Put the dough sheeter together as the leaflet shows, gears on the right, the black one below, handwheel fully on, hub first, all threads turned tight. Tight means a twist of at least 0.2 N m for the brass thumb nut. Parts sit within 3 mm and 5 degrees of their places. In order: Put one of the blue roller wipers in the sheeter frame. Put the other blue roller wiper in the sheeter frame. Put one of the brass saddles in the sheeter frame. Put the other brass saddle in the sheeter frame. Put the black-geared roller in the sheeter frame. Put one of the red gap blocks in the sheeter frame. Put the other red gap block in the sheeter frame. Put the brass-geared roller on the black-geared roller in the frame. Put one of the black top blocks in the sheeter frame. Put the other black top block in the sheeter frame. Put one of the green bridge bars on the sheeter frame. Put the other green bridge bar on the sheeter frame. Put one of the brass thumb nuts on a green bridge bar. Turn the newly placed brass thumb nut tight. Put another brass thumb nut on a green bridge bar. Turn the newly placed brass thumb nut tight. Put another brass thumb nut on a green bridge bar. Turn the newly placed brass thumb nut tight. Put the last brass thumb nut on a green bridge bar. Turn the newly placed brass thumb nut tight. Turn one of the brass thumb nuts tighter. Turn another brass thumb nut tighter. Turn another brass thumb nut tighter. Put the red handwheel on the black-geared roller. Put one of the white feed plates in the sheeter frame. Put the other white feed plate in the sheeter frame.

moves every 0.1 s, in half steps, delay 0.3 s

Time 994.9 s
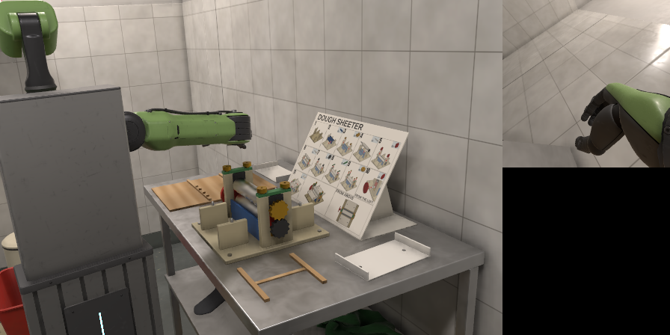C516 R490600694545573551515437576028t515525624i521568625m504568625r487569622e484566580

R544464487511532514500
R544468485511532514500
R543472481511532514500
R538476478512530516500
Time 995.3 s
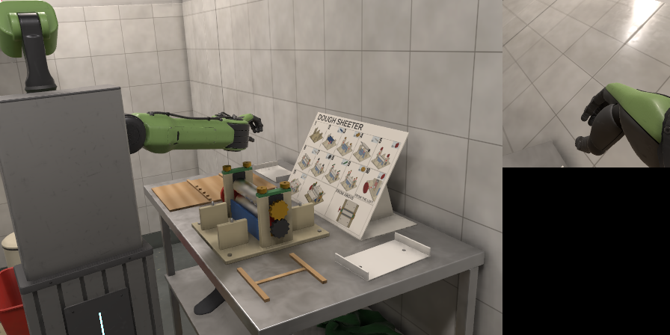C516 R498594693549574547537434565028t515525624i521568625m504568625r487569622e482569581

R536482476510530516500
R534488476508530519500
R533492474508530519500
R531498473510530518500
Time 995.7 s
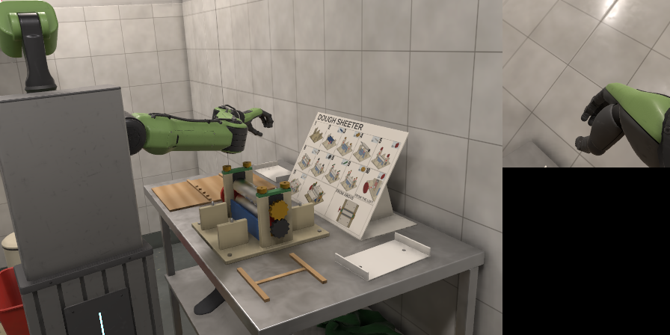C516 R507589689550576541559435548028t515525624i521568625m504568625r487569622e480570583

R531502471510530518500
R529506471510530520500
R525506472508530521500
R520508471508530521500
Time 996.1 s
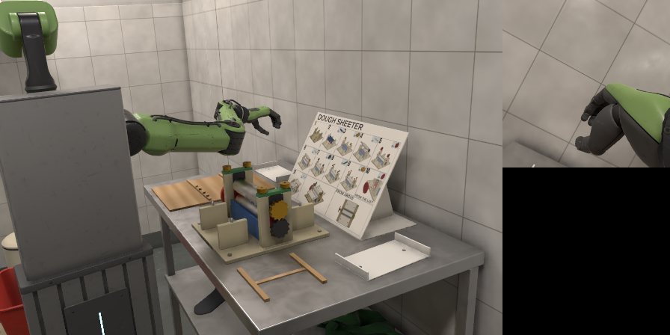C516 R516588684547581535579444526028t515525624i521568625m504568625r487569622e477572586

R518508470508530519500
R516506468510530518500
R516506468510530518500
R516508470508530519500
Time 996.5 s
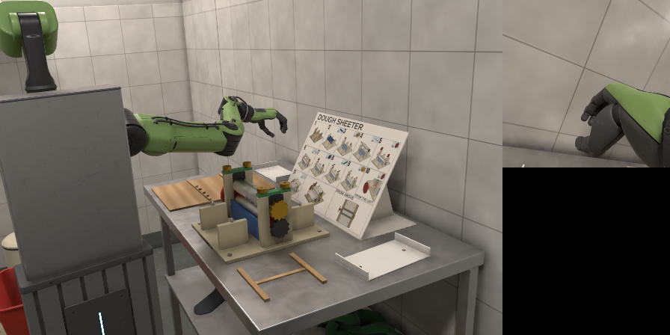C516 R520590679541586531589455506028t515525624i521568625m504568625r487569622e475573588

R514508470508530519500
R514508468510530518500
R514506468510530518500
R512506469510530518500
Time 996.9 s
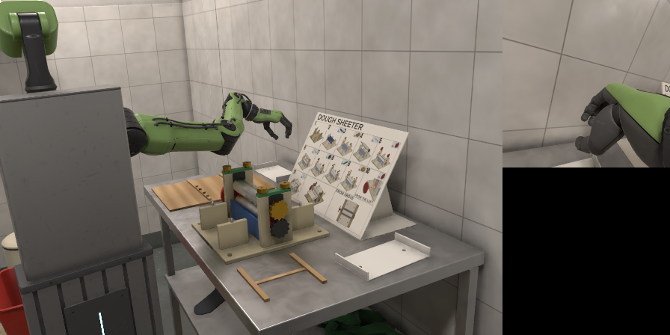C516 R524592673535589529593469482028t515525624i521568625m504568625r487569622e473572590

R509506467510530518500
R509504465508530519500
R507502466508530519500
R505504466508530521500
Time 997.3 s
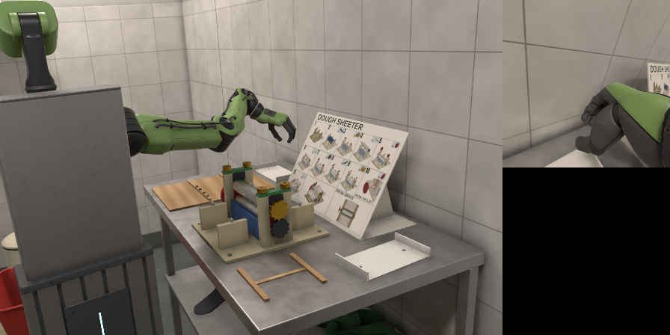C516 R527594667529591528590484459028t515525624i521568625m504568625r487569622e471570592

R505504464508530521500
R503504465508530519500
R501506465506528519500
R499508467506526517500
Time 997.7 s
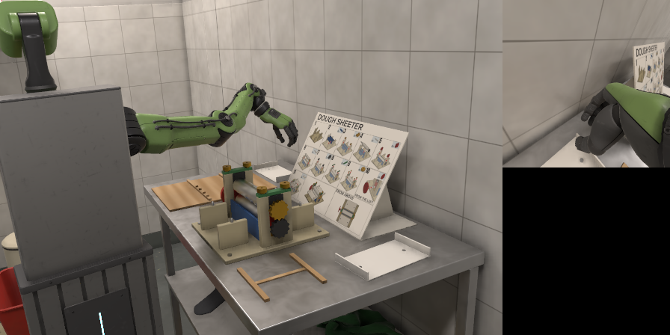C516 R528595661521594529579501439028t515525624i521568625m504568625r487569622e470566595

R498508472505522515500
R497506478504516511500
R496504482502512508500
hold
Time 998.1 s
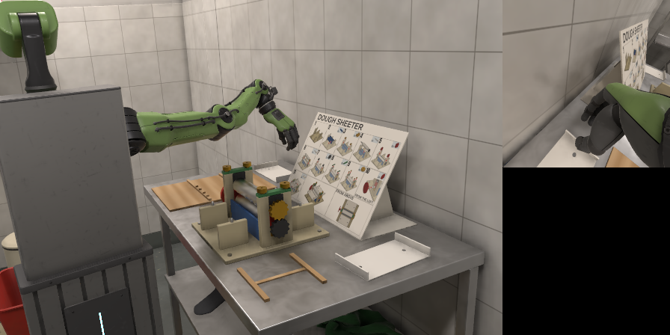C516 R529596655514594530564514424028t515525624i521568625m504568625r487569622e469562596

R494500493
R495498495500500500500
hold
R497500495
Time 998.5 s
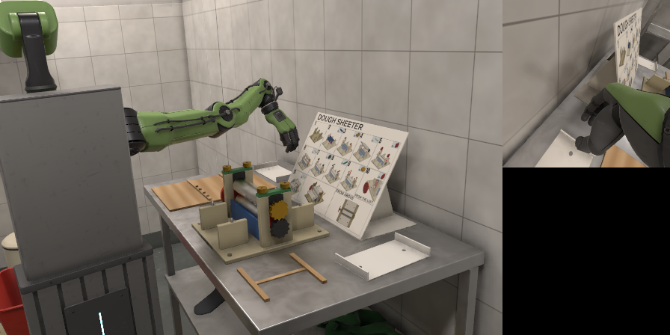C516 R529597653511595530557518420028t515525624i521568625m504568625r487569622e469560596

R497510495e500508500
R497526495e500524500
R495540497e498538500
R495550497e498542500
R497550495e498542500
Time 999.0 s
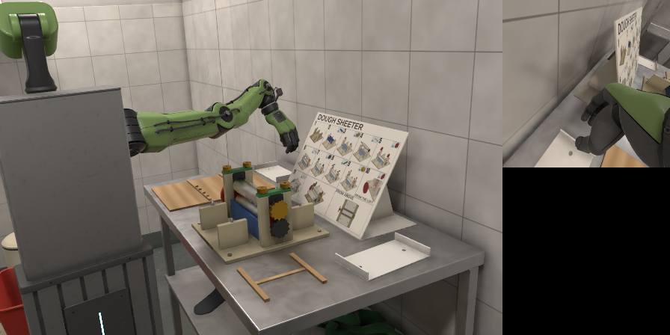C516 R529599652511595530557519420028t515525624i521568625m504568625r487569622e469560596

R496544493e500542500
R496540493e500542500
R497536495e502542500
R495524495e502536500
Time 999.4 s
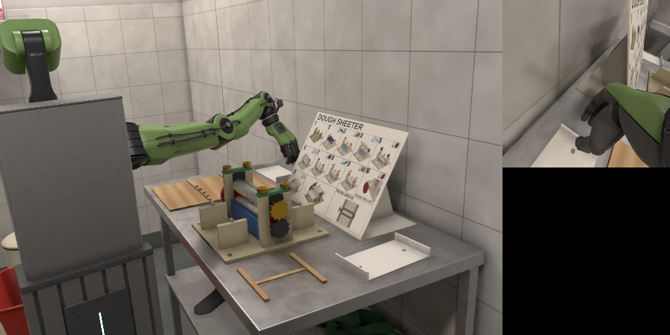C516 R529610653511595530557518420028t515525624i521568625m504568625r487569622e469569596

hold
hold
hold
hold
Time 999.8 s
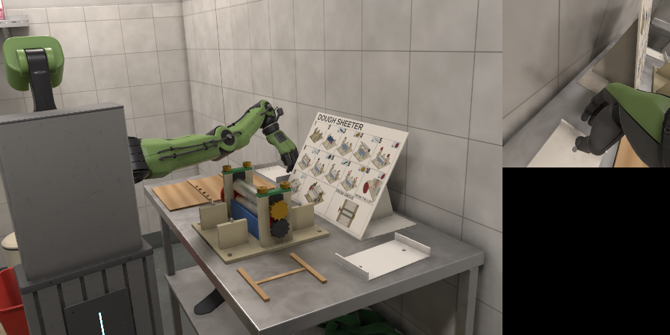C516 R529616653511595530557518420028t515525624i521568625m504568625r487569622e469578596

R497502497
R497500495
R494492493
R492486493
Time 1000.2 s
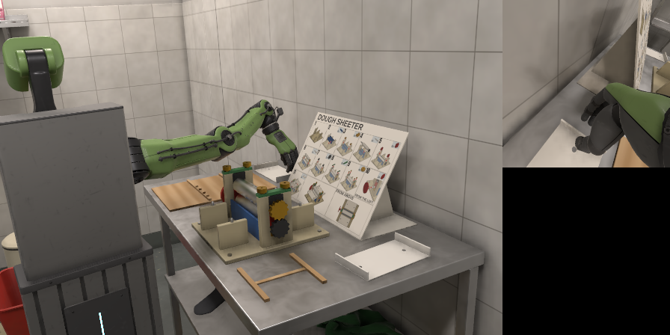C516 R529616653511595530557519420028t515525624i521568625m504568625r487569622e469579596

hold
hold
hold
hold
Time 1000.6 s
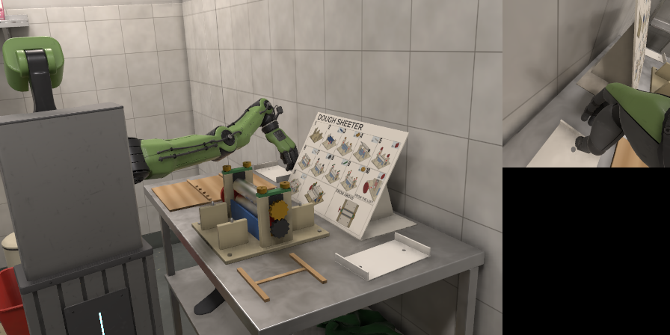C516 R528614652511595530557518420028t515525624i521568625m504568625r487569622e470579596

hold
R493500495500500500500
R491500496
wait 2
R499496494
R501494494
